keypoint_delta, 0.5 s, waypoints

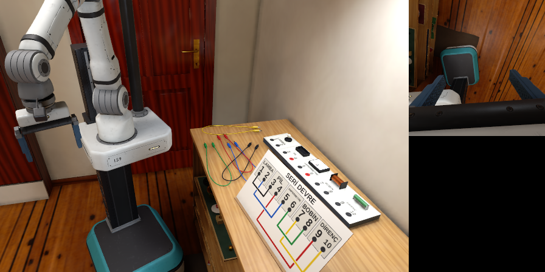R -390 427 613, 0 100 0, -84 0 -55, 110. Base. Camera 817, 1 53 85, 100 -2 0

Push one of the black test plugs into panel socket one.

R502500499 B522504619
